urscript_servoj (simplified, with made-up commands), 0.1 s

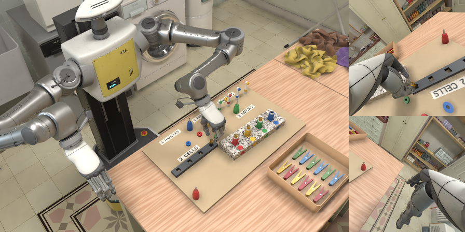R joints 54 89 -21 102 -98 86 -148, 567 -405 249, 0 0 -100, 100 -8 0, 104, tips 9 -10 133, 25 112 135, 7 113 135, -11 113 131. L joints 80 47 -73 122 51 -88 92, 625 58 88, 0 0 -100, -100 0 0, 14, tips 15 -29 134, 16 -72 135, 7 -47 80, -11 -43 71. Torso joints 618. Base. Camera 1128 -572 1076, -51 45 -73, 70 71 -6
right: servoj([0.9439, 1.5455, -0.3745, 1.7819, -1.7109, 1.5034, -2.5792])
right: rq_move(0)
right: set_thumb([0.009, -0.010, 0.133])
right: set_index([0.025, 0.112, 0.135])
right: set_middle([0.007, 0.113, 0.135])
right: set_ring([-0.011, 0.113, 0.131])
left: servoj([1.3924, 0.8264, -1.2811, 2.1373, 0.8900, -1.5381, 1.6135])
left: rq_move(220)
left: set_thumb([0.015, -0.029, 0.134])
left: set_index([0.016, -0.072, 0.135])
left: set_middle([0.007, -0.047, 0.080])
left: set_ring([-0.011, -0.043, 0.071])
set_torso([0.618])
set_base([0.000, 0.000, 0.0000])

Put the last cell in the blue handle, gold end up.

left: servoj([1.3745, 0.8206, -1.2922, 2.1328, 0.8660, -1.5295, 1.6159])
left: rq_move(221)
left: set_index([0.016, -0.071, 0.135])
set_base([0.000, 0.000, -0.0003])
